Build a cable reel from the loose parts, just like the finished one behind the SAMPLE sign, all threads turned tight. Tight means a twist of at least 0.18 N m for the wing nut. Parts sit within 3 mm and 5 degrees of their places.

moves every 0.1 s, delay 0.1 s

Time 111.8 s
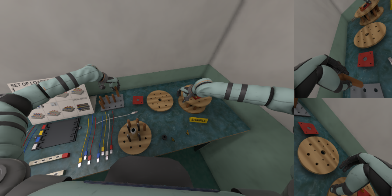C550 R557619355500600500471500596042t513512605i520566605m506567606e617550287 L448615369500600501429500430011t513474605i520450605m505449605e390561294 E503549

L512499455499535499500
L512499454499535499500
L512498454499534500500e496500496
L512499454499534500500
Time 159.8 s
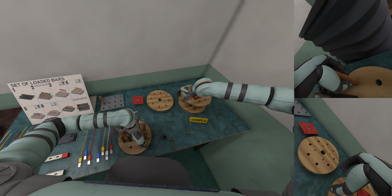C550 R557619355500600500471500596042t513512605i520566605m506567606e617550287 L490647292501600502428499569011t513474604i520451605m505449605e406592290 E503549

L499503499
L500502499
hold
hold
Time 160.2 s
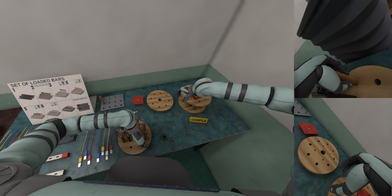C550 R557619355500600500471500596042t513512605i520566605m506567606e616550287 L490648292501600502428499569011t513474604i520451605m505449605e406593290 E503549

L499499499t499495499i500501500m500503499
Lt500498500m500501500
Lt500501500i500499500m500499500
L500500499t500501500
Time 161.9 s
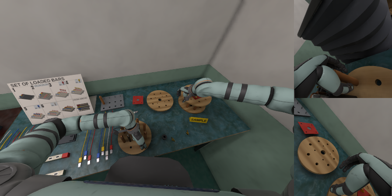C550 R557619355500600500471500596042t513512605i520566605m506567606e616550287 L490647292501600502428499569026t512480605i520441605m505441605e406592290 E503549

L500465499
L499451500
L496444503500497500500
L491445508499493500500
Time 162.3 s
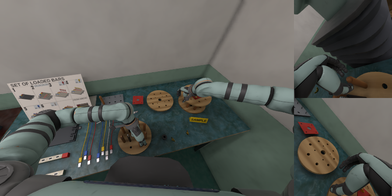C550 R557619355500600500471500596042t513512605i520566605m506567606e617550287 L490633292501600503428499569026t512480605i520441605m505441605e404584295 E503549

L480459519499485500500
L469474531499477500500
L461488538499471500500
L457498541500468500500e465488469
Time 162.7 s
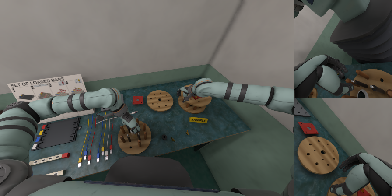C550 R557619355500600500471500596042t513512605i520566605m506567606e616550287 L480615303500600502412499547026t512480605i520441605m505441605e393570294 E503549

L456501543500467500500
L456501543500467500500
L457501543500467500500
L458501543500467500500
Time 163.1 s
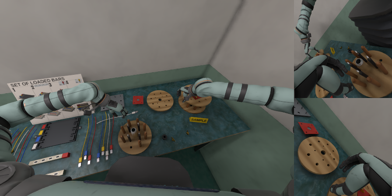C550 R557619355500600500471500596042t513512605i520566605m506567606e617550287 L461616322500600501400500498026t512480605i520441605m505441605e381565282 E503549

L457501544500467501500
L457501544501467501500
L457501543501467500500
L457500543501467500500
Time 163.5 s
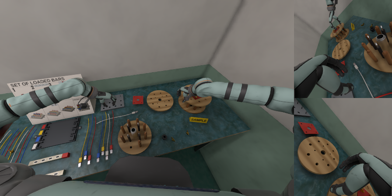C550 R557619355500600500471500596042t513512605i520566605m506567606e617550287 L444616339500600500410500456026t512480605i520441605m505441605e376560276 E503549

L457500543501467500500
L458501543500467500500
L458503542500467501500
L461506540501469501500
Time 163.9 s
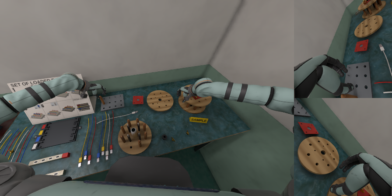C550 R557619355500600500471500596042t513512605i520566605m506567606e617550287 L423617361501600499447499415026t512480605i520441605m505441605e377559277 E503549

L472515530501477501500
L483522518501485501500
L492523508
L498519501501498501500
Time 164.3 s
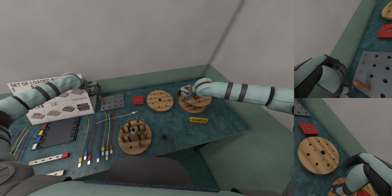C550 R557619355500600500471500596042t513512605i520566605m506567606e617550287 L411625372501600499475500403026t512480605i520441605m505441605e381563282 E503549

L501510499
hold
hold
hold
L501499499
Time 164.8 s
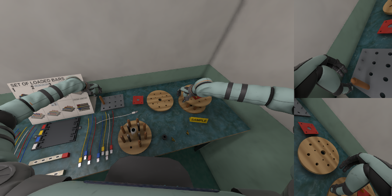C550 R557619355500600500471500596042t513512605i520566605m506567606e617550287 L411629372500600500476500403026t512480605i520441605m505441605e382567282 E503549

hold
L502499498
hold
hold
hold
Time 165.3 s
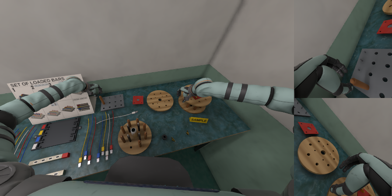C550 R557619355500600500471500596042t513512605i520566605m506567606e617550287 L412629372500600500476500403026t512480605i520441605m505441605e382567282 E503549

L500505499
L500512499
L500517499
L501520499
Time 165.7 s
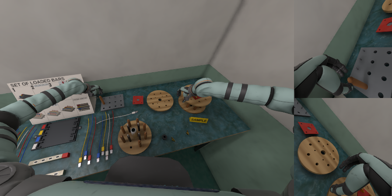C550 R557619355500600500471500596042t513512605i520566605m506567606e617550287 L412632372500600500476500403026t512480605i520441605m505441605e383568283 E503549

L501518499
L500514499
L500507499
hold
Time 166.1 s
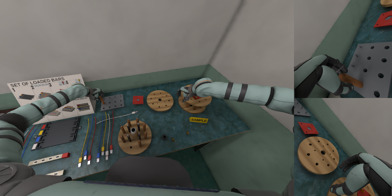C550 R557619355500600500471500596042t513512605i520566605m506567606e617550287 L412641372500600500476500403026t512480605i520441605m505441605e385573283 E503549

L501499498
hold
Lt500497500i500502500m500502500
Lt500494500i500504500m500504500
Lm500504500
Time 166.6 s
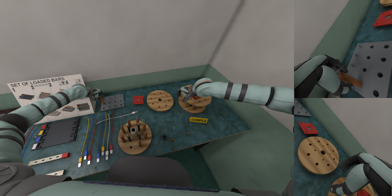C550 R557619355500600500471500596042t513512605i520566605m506567606e617550287 L412641372500600500476500403026t512480605i520442605m505441605e385573283 E503549

Lt500495500i500504500m500504500
Lt500495500i500504500m500504500
Lt500496500i500504500m500504500
Lt500495500i500504500m500502500
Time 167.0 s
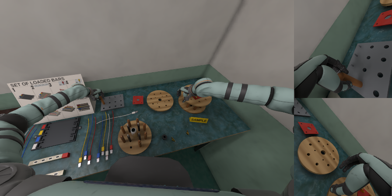C550 R557619355500600500471500596042t513512605i520566605m506567606e617550287 L412641372500600500476500403015t513474605i520446605m505446605e385573283 E503549

Lt500500499m500499500
Lt500495498i499501499m500502499
Lt501491497i499502499m500504498
L500497499t501492498
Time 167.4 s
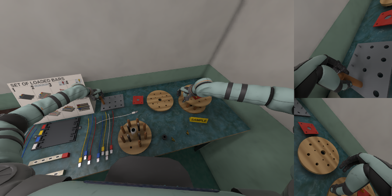C550 R557619355500600500471500596042t513512605i520566605m506567606e617550287 L412641372500600500476500403013t513474605i520448605m505446605e385573283 E503549

L501489499
L501479499
L500463499
L500448499
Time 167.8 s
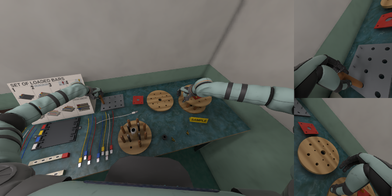C550 R557619355500600500471500596042t513512605i520566605m506567606e617550287 L412637372500600500476500403012t513472604i520448605m506447605e384571283 E503549

L502438497500501500500
L506438493499505500500t500492498i499504499
L515451484499513500500t500491498m500504499
L525466475500521499500m500505499
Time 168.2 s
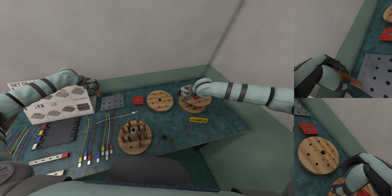C550 R557619355500600500471500596042t513512605i520566605m506567606e617550287 L412616372500600500475500403012t513472604i520448605m506447605e379559281 E503549

L533482467500528499500t500491497
L538493462499533500500m499505498
L539499459499534500500
L540499458500534499500
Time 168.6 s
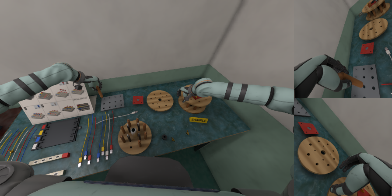C550 R557619355500600500471500596042t513512605i520566605m506567606e617550287 L426604358499600500438500421011t513471604i520448605m506447606e376554277 E503549

L540500455499535499500
L540499452499535499500
L540499449499534499500
L539499447499534499500
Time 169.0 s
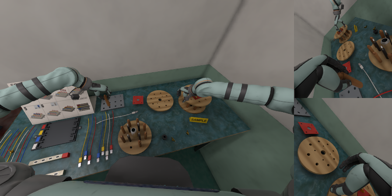C550 R557619355500600500471500596042t513512605i520566605m506567606e617550287 L443604339500600501408500462011t513471604i520448605m505447605e375556275 E503549

L538499445499534500500
L538499444499533500500
L537499444499532499500
L536501444499532499500
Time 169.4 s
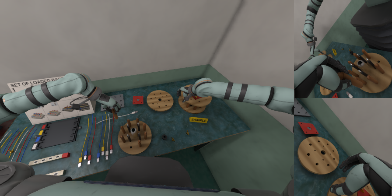C550 R557619355500600500471500596042t513512605i520566605m506567606e617550287 L459604316499600501401499511011t513471604i520448605m505447605e378559279 E503549

L533508447499529500500
L529517454499525500500
L520535468499518499500
L511550483499510499500
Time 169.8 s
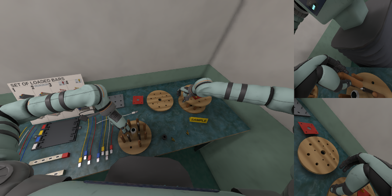C550 R557619355500600500471500596042t513512605i520566605m506567606e617550287 L472607296499600500412499548011t513471604i520448605m505447605e386567288 E503549

L504553492
L500548496
L499534498501500500500
L500520499t499492498i500505499
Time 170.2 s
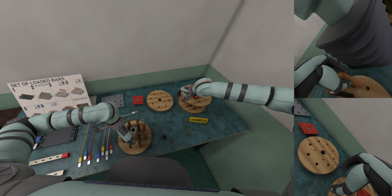C550 R557619355500600500471500596042t513512605i520566605m506567606e617550287 L476631290500600499419501559011t513471604i520448605m505447605e390582283 E503549

L501509499
hold
hold
hold
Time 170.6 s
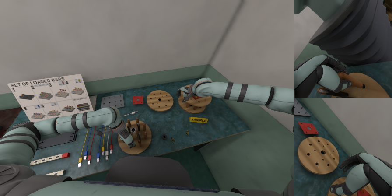C550 R557619355500600500471500596042t513512605i520566605m506567606e617550287 L477636290500600500419500559011t512472604i520449605m505447605e391586282 E503549

hold
hold
L499498499
L498498499
hold
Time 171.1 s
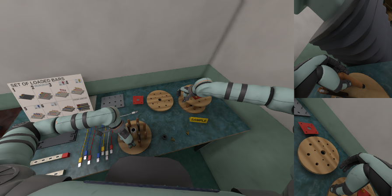C550 R557619355500600500471500596042t513512605i520566605m506567606e617550287 L476636290500600500419500559011t512472604i520449605m505447605e391585282 E503549

hold
L500499499
hold
L500500499t501491497
L500503500499500500500
L500505500498500500500
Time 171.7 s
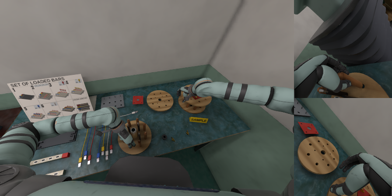C550 R557619355500600500471500596042t513512605i520566605m506567606e617550287 L476637290500600500419500559011t512472604i520449605m505447605e391585282 E503549

L500506500
L500507499
L500507499
L500505499
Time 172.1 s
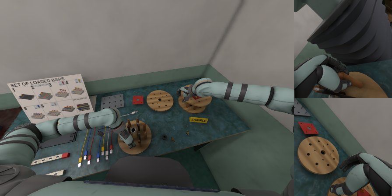C550 R557619355500600500471500596042t513512605i520566605m506567606e617550287 L476640290500600498419501559011t512471604i521449605m505447605e392587281 E503549

hold
hold
R495501500499503503500t500499500i500502500m499501500 Lt501494499i499503499m500504499
R489505502499508506500t500493500i500508500m499507500 Lt500498500i500501500m500501500
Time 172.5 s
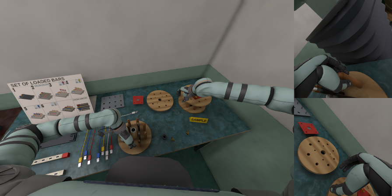C550 R557619356500600500471500596042t513512605i520566605m506567606e617550287 L476641290500600498419501559011t512471604i521449605m505447605e392588281 E503549

R480511504499515511500t500487500i500513500m500512500 Lt500501500i500499500m500499500
R472517506499521515500t500483500i500517500m500517500 Li500498500
R467520507499524518500t500483498i499515499m500517499 L499498499t500502500i500498500m500498500
R464521506501526520500 L499496499t500502500i500497500m500497500
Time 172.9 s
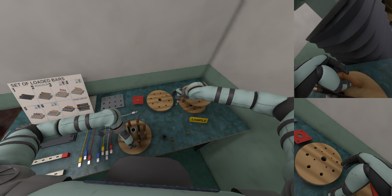C550 R546626358481598500496500600071t512498605i521582606m505581606e612558290 L476641290500600498419501559014t512473605i521448605m505446605e392588281 E503549

R463522505504526520500i500504499 L500490499t500506500i500494500m500494500
R464522505506526519500m500502500 L500481499t501506500
R467522505507524517500 L500466499m500497500
R472521503507520514500i500501500e470542492 L500452501500499500500m501500500
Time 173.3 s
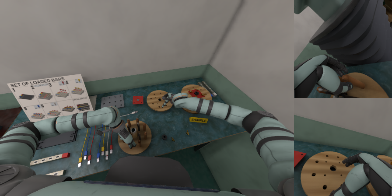C550 R530635361456588517535500594080t512490603i520589605m505590605e602579290 L476635290500600498419501559024t512478605i521442605m505441605e391585282 E503549

R482517501505513509500 L500447513498494501500
R492513500503506504500 L500449526495487502500t500501500
R498507500 L500459541493480503500
L500471553491474504500
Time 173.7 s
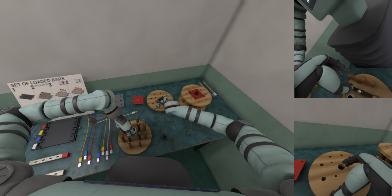C550 R523642363450582529550500587080t512490603i520588605m505590605e593592287 L476614298498600494412501547026t513480605i521441605m506441605e389572289 E503549

L499477559490471503500
L498480561490470502500
L497481560491470501500
L497481560491470501500
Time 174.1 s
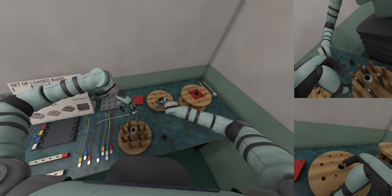C550 R523643363450582529550499587080t512490603i520588605m505590605e592592287 L475604323500597478400501506026t513480605i521441605m506441605e392563295 E503549

L497482560490471499500
L497482560491471498500
L496482559491470497500
L496482559492470496500
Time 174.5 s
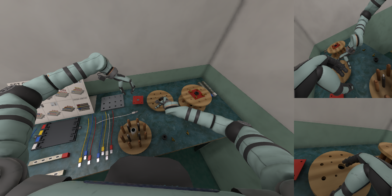C550 R523643363450582529550499587080t512490603i520588605m505590605e592592287 L474596350514593465407501463026t513480605i521441605m506441605e398558301 E503549

L496482559493470495500
L496483558493470494500
L496485556494470493500
L496489551495472494500
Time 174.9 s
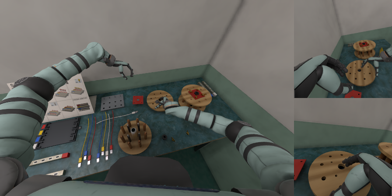C550 R523643363450582529550499587080t512490603i520588605m505590605e593592287 L473589376538586465433500426026t513480605i521441605m506441605e407555308 E503549

L497501537497480496500
L499512522499488497500
L500517510500493498500
L500517502
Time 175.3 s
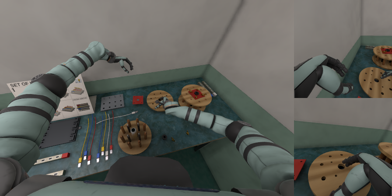C550 R523643362450582529550499587080t512490603i520588605m505590605e592592287 L472590390552581472453500411026t513480605i521441605m506441605e416555312 E503549

L500510499
L500502498
hold
hold
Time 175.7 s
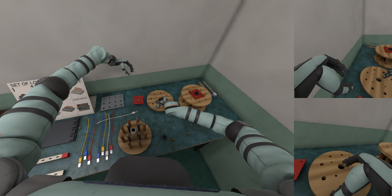C550 R523643363450582529550499587080t512490603i520588605m505590605e593592287 L472594391552581474455500411026t513480605i521441605m506441605e417558312 E503549

hold
hold
hold
R500498500
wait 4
L501498498
hold
R500498499e501502502 Le501500502
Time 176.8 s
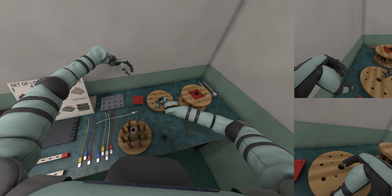C550 R523643363450582529550499587080t512490603i520588605m505590605e592592287 L472594391552581474455500411026t513480605i521441605m506441605e417558312 E503549

Re502505503 L500497498e499503502
R500498499e503508503 L500497498e498506502
Re504508504 Le498506502
R500497499e504510504 Le498507503
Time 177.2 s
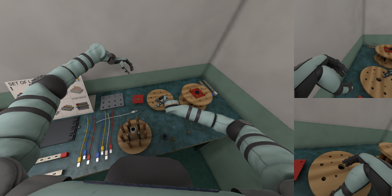C550 R523639362450582529550499587080t512490603i520588605m505590605e593591287 L472591390552581474455500411026t513480605i521441605m506441605e416556311 E503549

Re505511505 L500497498e497508503
Re505512506 Le497509503
Re505513506 Le497510504
Re505514506 Le497510504
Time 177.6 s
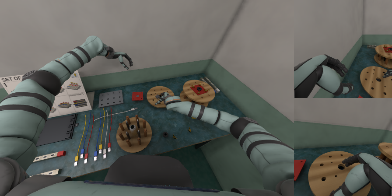C551 R523632360450582529550499587080t512490603i520588605m505590605e595588287 L472584388552581474455500411026t513480605i521441605m506441605e413552310 E503549

Re505514507 Le497511504
R500497499e504514507 Le498511504
Re504514507 Le498510504
Re504514508 Le498510504
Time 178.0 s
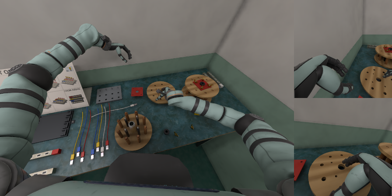C552 R523622357450582529550499587080t512490603i520588605m505590605e597585286 L472574385552581474455500411026t513480605i521441605m506441605e411547308 E503549

Re503515509 Le498511505
Re503515509 Le499512505
Re503514509 Le499512505
R500499499e502514509 Le499511505
